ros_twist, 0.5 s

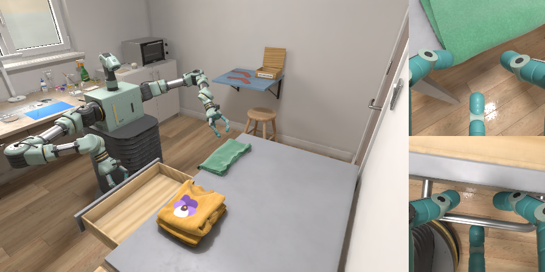R 410 -324 711, 46 7 -89, -30 -92 -23, 39, tips 0 -28 146, 22 15 146, -25 14 147. L 641 206 825, 69 -39 -61, -16 -91 39, 54, tips 0 35 146, 31 -18 147, -31 -17 147. Base. Camera 1257 -802 1483, -51 70 -50, 82 58 -2

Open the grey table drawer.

right_twist: {linear: {x: 0.003, y: 0.001, z: 0.106}, angular: {x: 0.00, y: 0.00, z: 0.02}}
right_gripper: {position: 0.042}
right_thumb: {thumb_x: 0.000, thumb_y: 0.000, thumb_z: 0.000}
right_index: {index_x: 0.004, index_y: -0.001, index_z: 0.001}
right_middle: {middle_x: 0.000, middle_y: 0.000, middle_z: 0.000}
left_twist: {linear: {x: 0.000, y: 0.000, z: 0.000}, angular: {x: 0.00, y: 0.00, z: 0.00}}
left_gripper: {position: 0.054}
left_thumb: {thumb_x: 0.000, thumb_y: 0.000, thumb_z: 0.000}
left_index: {index_x: 0.000, index_y: 0.000, index_z: 0.000}
left_middle: {middle_x: 0.000, middle_y: 0.000, middle_z: 0.000}
cmd_vel: {linear: {x: 0.000, y: 0.000}, angular: {z: 0.000}}
